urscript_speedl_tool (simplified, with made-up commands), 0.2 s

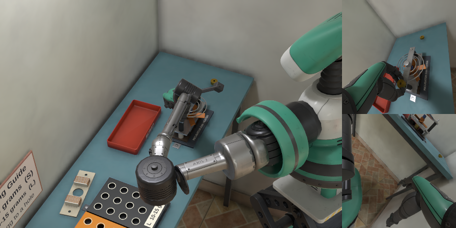R 466 1430 1321, 0 100 1, -99 0 17, 96, tips 15 -12 123, 21 106 124, 4 106 125, -12 107 122, -28 104 102. L 33 1205 1230, 0 100 0, 29 0 -96, 18, tips 14 -30 124, 24 -63 125, 7 -62 125, -10 -43 56, -22 -42 51. Base. Camera 2123, 0 70 71, 100 0 0

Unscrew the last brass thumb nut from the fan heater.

right: speedl(in_tool([0.000, 0.000, 0.000, 0.00, 0.00, 0.00]), a=5)
right: rq_move(0)
right: set_thumb([0.000, 0.000, 0.000])
right: set_index([0.000, 0.000, 0.000])
right: set_middle([0.000, 0.000, 0.000])
right: set_ring([0.000, 0.000, 0.000])
right: set_little([0.000, 0.000, 0.000])
left: speedl(in_tool([0.003, 0.005, 0.000, -0.04, 0.00, -1.91]), a=5)
left: rq_move(246)
left: set_thumb([0.000, 0.000, 0.000])
left: set_index([0.000, 0.000, 0.000])
left: set_middle([0.000, 0.000, 0.000])
left: set_ring([0.000, 0.000, 0.000])
left: set_little([0.000, 0.000, 0.000])
set_base([0.000, 0.000, 0.00])
